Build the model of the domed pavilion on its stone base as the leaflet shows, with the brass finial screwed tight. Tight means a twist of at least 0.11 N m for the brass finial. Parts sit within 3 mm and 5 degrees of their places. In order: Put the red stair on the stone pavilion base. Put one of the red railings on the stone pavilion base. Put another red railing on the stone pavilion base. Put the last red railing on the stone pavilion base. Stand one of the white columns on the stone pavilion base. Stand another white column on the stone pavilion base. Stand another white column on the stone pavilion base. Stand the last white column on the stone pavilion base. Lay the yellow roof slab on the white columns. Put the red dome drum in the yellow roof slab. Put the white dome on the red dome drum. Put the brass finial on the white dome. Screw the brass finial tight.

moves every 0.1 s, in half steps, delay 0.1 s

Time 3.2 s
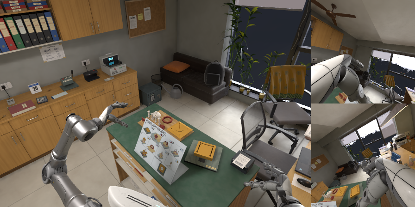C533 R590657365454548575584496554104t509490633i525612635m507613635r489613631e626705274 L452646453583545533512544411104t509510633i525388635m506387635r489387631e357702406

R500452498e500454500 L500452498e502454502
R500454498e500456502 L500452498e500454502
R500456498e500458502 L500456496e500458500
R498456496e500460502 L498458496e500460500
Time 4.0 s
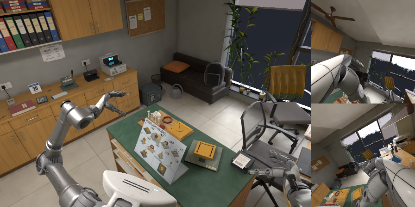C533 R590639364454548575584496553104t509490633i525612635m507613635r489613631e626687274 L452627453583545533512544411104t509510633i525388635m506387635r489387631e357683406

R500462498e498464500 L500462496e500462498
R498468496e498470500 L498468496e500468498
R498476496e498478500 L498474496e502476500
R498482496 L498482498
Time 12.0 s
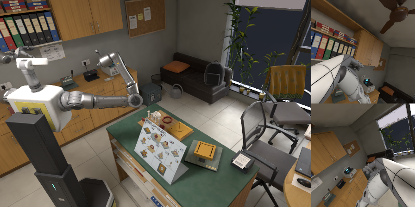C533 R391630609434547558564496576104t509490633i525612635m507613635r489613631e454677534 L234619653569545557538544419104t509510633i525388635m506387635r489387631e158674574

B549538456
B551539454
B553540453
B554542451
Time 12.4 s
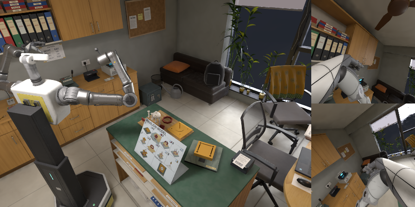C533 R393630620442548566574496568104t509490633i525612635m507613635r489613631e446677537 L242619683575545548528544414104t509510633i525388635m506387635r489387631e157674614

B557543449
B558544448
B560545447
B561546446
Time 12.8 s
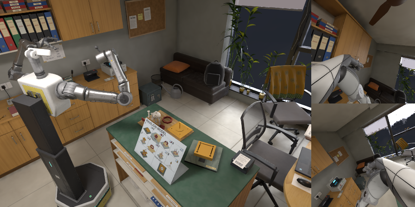C533 R396630632452548574583496556104t509490633i525612635m507613635r489613631e436677542 L255619716582545536515544411104t509510633i525388635m506387635r489387631e161674659

B562546445
B563547444
B563548443
B563548443
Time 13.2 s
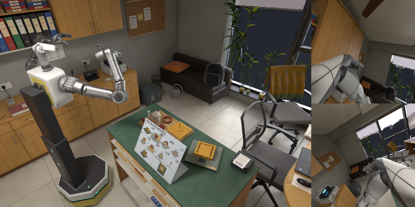C533 R401630644464548580590496542104t509490633i525612635m507613635r489613631e427677548 L276619749586545523501544410104t509510633i525388635m506387635r489387631e174674708

B564548443
B565548443
B565549442
B565548442
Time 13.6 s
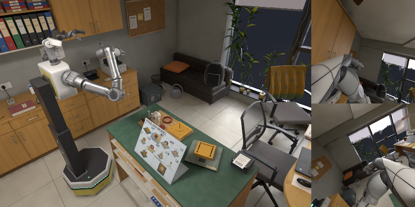C533 R408630655478548585596496527104t509490633i525612635m507613635r489613631e418677557 L302619780589545508486544411104t509510633i525388635m506387635r489387631e194674756

B564548443
B564548444
B563548444
B562546445
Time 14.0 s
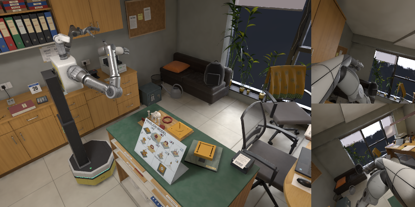C533 R417630666492548588599496511104t509490633i525612635m507613635r489613631e411677567 L333619806589545494472544415104t509510633i525388635m506387635r489387631e223674799

B561546445
B560545447
B558544448
B557543449
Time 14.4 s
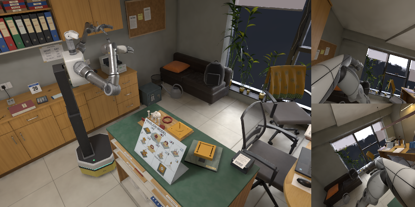C533 R427630674506548588600496496104t509490633i525612635m507613635r489613631e405677577 L365619825587545480459544420104t509510633i525388635m506387635r489387631e256674836

B555542450
B554541452
B551539454
B550538455
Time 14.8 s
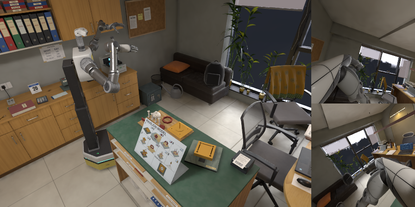C533 R437630679518548586598496482104t509490633i525612635m507613635r489613631e402677587 L397619838583545468448544427104t509510633i525388635m506387635r489387631e291674865

B547536458
B545535460
B542533462
B540531464
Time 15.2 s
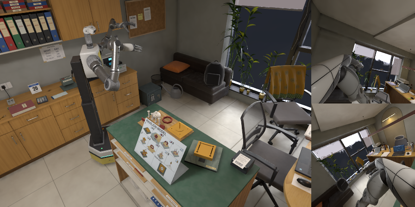C533 R446630683528548583595496470104t509490633i525612635m507613635r489613631e400677596 L426619846579545458439544433104t509510633i525388635m506387635r489387631e324674885

B536528467
B534527469
B531525471
B528523474
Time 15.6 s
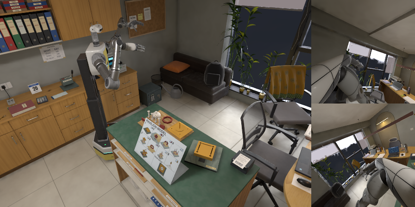C533 R454630685536548580592496461104t509490633i525612635m507613635r489613631e400677603 L449619849574545451433544439104t509510633i525388635m506387635r489387631e352674898

B525520477
B523518480
B519515483
B516513485
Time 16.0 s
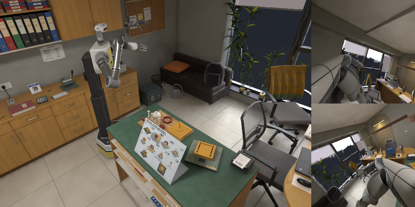C533 R459630687541548578589496455104t509490633i525612635m507613635r489613631e400677608 L464619850571545446430544444104t509510633i525388635m506387635r489387631e373674906

B513510488
B510508491
B506505495
B503503497
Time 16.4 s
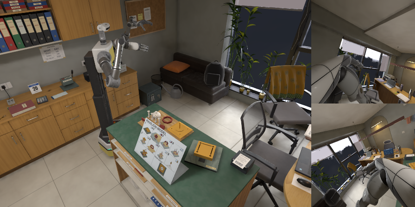C533 R462630687543548576588496452104t509490633i525612635m507613635r489613631e400677611 L472619850569545444428544446104t509510633i525388635m506387635r489387631e384674909

B502501498
B503502497
B506505495
B510508492
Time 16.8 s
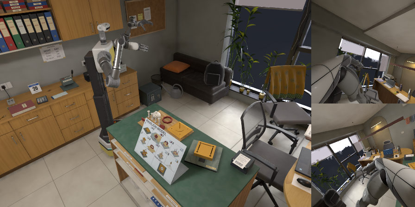C533 R461630686544547576587496452104t509490633i525612635m507613635r489613631e400677611 L473618849569545444428544447104t509510633i525388635m506387635r489387631e386674910

B513510489
B516512486
B520515483
B523517481
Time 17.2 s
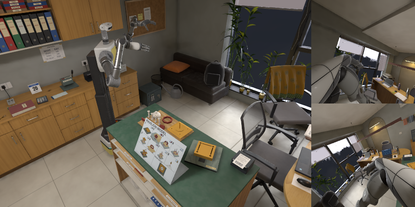C533 R465630687547548575586496449104t509490633i525612635m507613635r489613631e401677614 L483619850567545441426544449104t509510633i525388635m506387635r489387631e396674913

B526519478
B529521475
B532524473
B534526471
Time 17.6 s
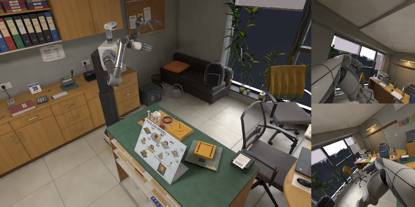C533 R471630687552547571582496443104t509490633i525612635m507613635r489613631e402677618 L499619848563545437423544454104t509510633i525388635m506387635r489387631e416674917

B537528468
B540529466
B543531464
B546533462
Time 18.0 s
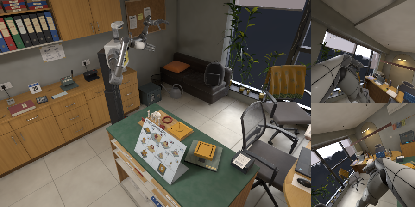C533 R480630688558547566577496436104t509490633i525612635m507613635r489613631e404677624 L523619845557545431419544461104t509510633i525388635m506387635r489387631e444674921

B548535460
B550536458
B552537456
B554539455
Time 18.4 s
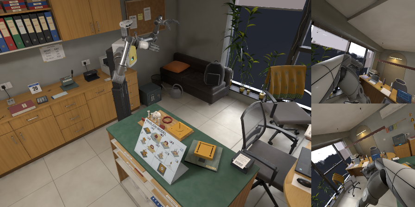C533 R491630686565548559569496427104t509490633i525612635m507613635r489613631e408677632 L552619838549545425415544471104t509510633i525388635m506387635r489387631e482674922

B556540453
B558541452
B560542451
B561543449
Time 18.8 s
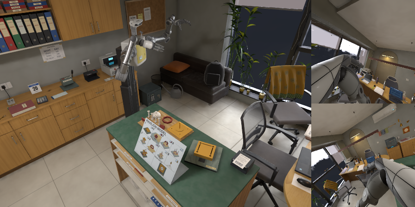C533 R503630683573548550558496419104t509490633i525612635m507613635r489613631e414677641 L584619825538545419412544483104t509510633i525388635m506387635r489387631e526674918

B562544448
B563545448
B564545447
B565546445
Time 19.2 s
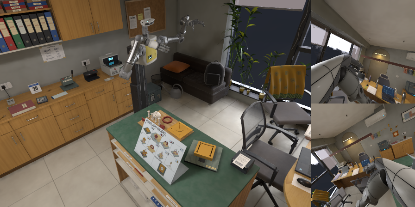C533 R516630678579547538546496411104t509490633i525612635m507613635r489613631e422677649 L618619807526545415410544496104t509510633i525388635m506387635r489387631e573674907

B565546445
B566546445
B566546445
B566547445
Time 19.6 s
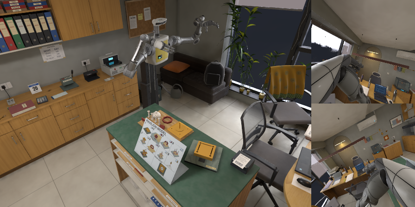C533 R529630671584548525531496405104t509490633i525612635m507613635r489613631e431677657 L649619782512545412411544510104t509510633i525388635m506387635r489387631e620674888

B566546445
B566546446
B565546447
B565546446
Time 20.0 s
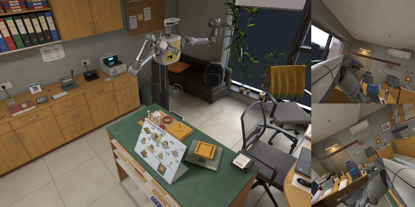C533 R541630661587548512516496401104t509490633i525612635m507613635r489613631e441677663 L676619752498545411413544524104t509510633i525388635m506387635r489387631e665674861

B563544447
B563544448
B561543449
B560543449
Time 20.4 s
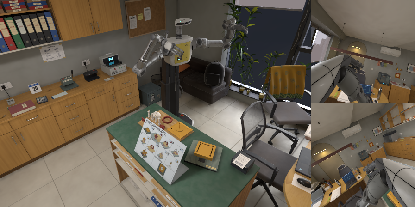C533 R550630650588548499501496400104t509490633i525612635m507613635r489613631e452677667 L698619720485545412418544537104t509510633i525388635m506387635r489387631e703674830

B558542451
B557541453
B555539454
B553538455
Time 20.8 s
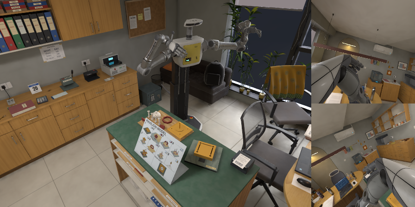C533 R557630639587548487487496401104t509490633i525612635m507613635r489613631e463677669 L714619687472545415424544548104t509510633i525388635m506387635r489387631e734674795

B551536457
B549535459
B547533461
B544532464
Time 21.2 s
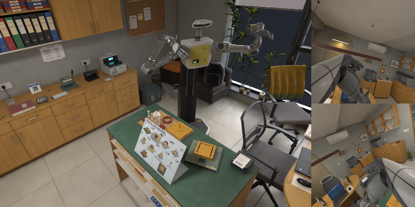C533 R562630629585548476475496403104t509490633i525612635m507613635r489613631e472677670 L723619657462545419430544557104t509510633i525388635m506387635r489387631e757674761

B541530466
B538529467
B536526470
B533524472
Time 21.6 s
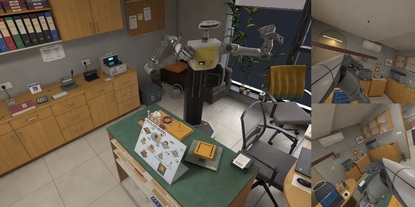C533 R565630620582548468465496406104t509490633i525612635m507613635r489613631e480677670 L728619633455545423436544564104t509510633i525388635m506387635r489387631e773674732

B530522475
B527520477
B524518480
B520515482
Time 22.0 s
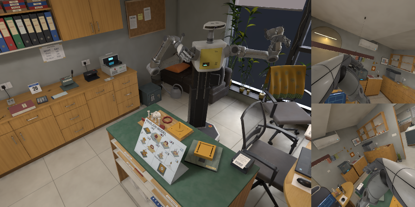C533 R566630613579548462459496409104t509490633i525612635m507613635r489613631e486677669 L730619615449545427441543568104t509510633i525388635m506387635r489387631e782674709

B517513485
B514511488
B511509490
B508506493
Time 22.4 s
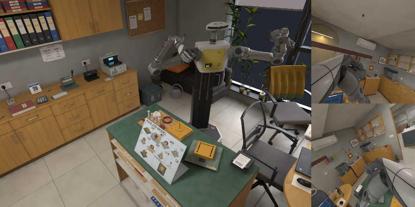C533 R567630610578548459455496411104t509490633i525612635m507613635r489613631e489677669 L731619605446545429444544570104t509510633i525388635m506387635r489387631e787674695

B505503496
hold
hold
hold
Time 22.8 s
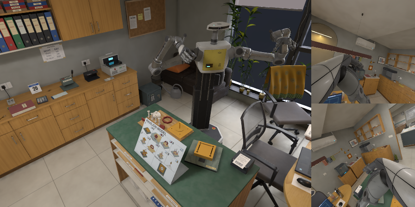C533 R567630609577548458454496411104t509490633i525612635m507613635r489613631e490677669 L731619602446545429444544571104t509510633i525388635m506387635r489387631e788674691

hold
hold
hold
B502500500
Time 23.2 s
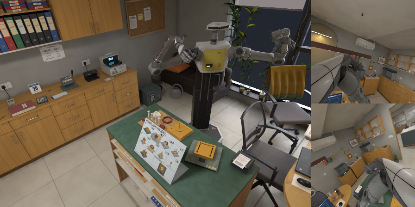C533 R567630609577548458454496411104t509490633i525612635m507613635r489613631e490677669 L730619602446545429444544571104t509510633i525388635m506387635r489387631e788674691

B508499501
B518498501
B529497502
B539496503
